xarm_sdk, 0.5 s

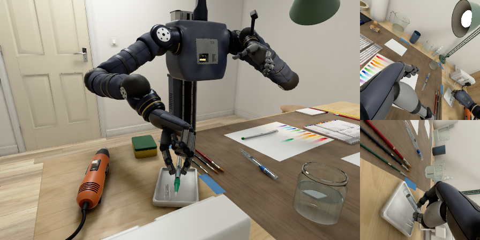R 613 -421 796, 54 -28 -80, 52 85 5, 3, tips 15 33 124, 16 58 126, 6 44 67, -10 42 59, -22 40 54. L 427 -34 1009, 29 -86 -42, -87 -42 26, 96, tips 15 12 123, 21 -106 124, 4 -106 125, -13 -107 122, -28 -104 102. Camera 975 -617 1043, -83 46 -31, 48 88 0
right.set_servo_cartesian([613.5, -421.1, 795.9, 176.4, 37.0, 146.7])
right.set_gripper_position(27)
right.move_thumb(14.6, 32.8, 124.4)
right.move_index(15.8, 57.6, 125.6)
right.move_middle(6.5, 44.1, 67.0)
right.move_ring(-9.9, 41.7, 59.2)
right.move_little(-21.6, 40.1, 53.8)
left.set_servo_cartesian([427.2, -34.0, 1008.6, 147.6, -60.5, -35.3])
left.set_gripper_position(850)
left.move_thumb(15.0, 12.0, 123.1)
left.move_index(21.1, -105.6, 124.2)
left.move_middle(4.0, -106.2, 125.3)
left.move_ring(-12.6, -106.9, 121.5)
left.move_little(-28.2, -104.4, 102.2)

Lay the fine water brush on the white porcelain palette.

right.set_servo_cartesian([613.2, -420.1, 782.4, 176.5, 37.1, 146.8])
right.set_gripper_position(0)
right.move_thumb(15.7, 38.1, 122.8)
right.move_index(16.9, 52.4, 123.7)
right.move_middle(6.4, 44.1, 67.3)
right.move_ring(-10.0, 41.4, 59.4)
right.move_little(-21.1, 40.1, 54.1)
left.set_servo_cartesian([427.0, -33.8, 1008.9, 147.6, -60.5, -35.3])
